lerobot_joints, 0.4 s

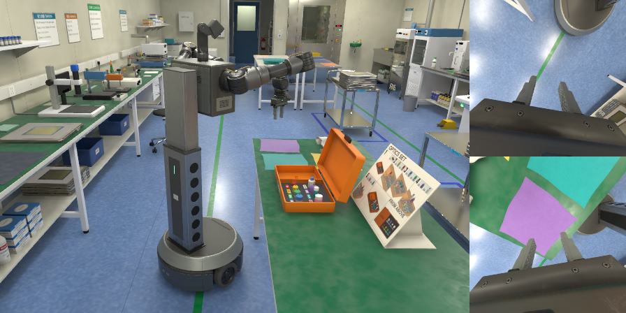R joints 108 32 -113 117 -72 8 84, 469 -221 210, 0 0 -100, -100 0 0, 49. L joints 112 44 -119 126 -70 5 -129, 432 298 202, 0 0 -100, -88 47 0, 44. Torso joints 786. Base. Camera -1264 -1566 784, 66 66 -36, 71 -71 1
{"right_j1.pos": 108.1, "right_j2.pos": 31.7, "right_j3.pos": -112.8, "right_j4.pos": 117.4, "right_j5.pos": -71.6, "right_j6.pos": 7.7, "right_j7.pos": 84.1, "right_grip.pos": 45, "left_j1.pos": 111.7, "left_j2.pos": 44.0, "left_j3.pos": -119.2, "left_j4.pos": 125.9, "left_j5.pos": -69.9, "left_j6.pos": 4.7, "left_j7.pos": -129.2, "left_grip.pos": 40, "t1.pos": 785.7, "forward.pos": 0.0, "left.pos": 0.0, "turn_left.pos": 0.0}

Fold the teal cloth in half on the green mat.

{"right_j1.pos": 108.2, "right_j2.pos": 31.6, "right_j3.pos": -112.7, "right_j4.pos": 117.4, "right_j5.pos": -71.6, "right_j6.pos": 7.7, "right_j7.pos": 84.2, "right_grip.pos": 45, "left_j1.pos": 111.8, "left_j2.pos": 44.1, "left_j3.pos": -119.2, "left_j4.pos": 126.0, "left_j5.pos": -69.9, "left_j6.pos": 4.6, "left_j7.pos": -129.2, "left_grip.pos": 40, "t1.pos": 785.7, "forward.pos": 14.3, "left.pos": -1.7, "turn_left.pos": -14.5}
